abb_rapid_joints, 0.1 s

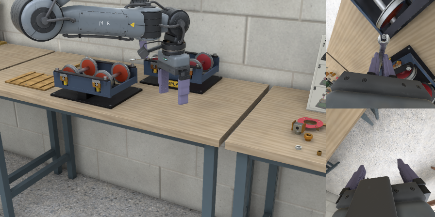R joints -50 1 -1 137 2 -87 -1, 160 -247 210, 0 0 -100, 0 -100 0, 94. L joints 32 58 -61 88 -64 -8 81, 379 329 153, -7 -30 -95, 41 86 -30, 13. Torso joints 696. Base. Camera -439 -1191 638, 47 79 -39, 86 -52 0
T_ROB_R: MoveAbsJ [-50.1,0.7,-0.7,137.3,2.3,-87.1,-1.1], vmax, fine, tool0;
T_ROB_R: g_MoveTo 94.0;
T_ROB_L: MoveAbsJ [32.2,57.9,-60.9,87.6,-63.6,-8.1,80.9], vmax, fine, tool0;
T_ROB_L: g_MoveTo 13.1;
Set_torso [696.5];
Set_base [0.0,0.0,0.0];

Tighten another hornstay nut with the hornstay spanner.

T_ROB_R: MoveAbsJ [-50.1,0.5,-0.6,137.3,2.3,-87.1,-1.3], vmax, fine, tool0;
T_ROB_L: MoveAbsJ [31.9,57.5,-61.0,87.0,-63.0,-8.3,80.5], vmax, fine, tool0;
T_ROB_L: g_MoveTo 6.1;
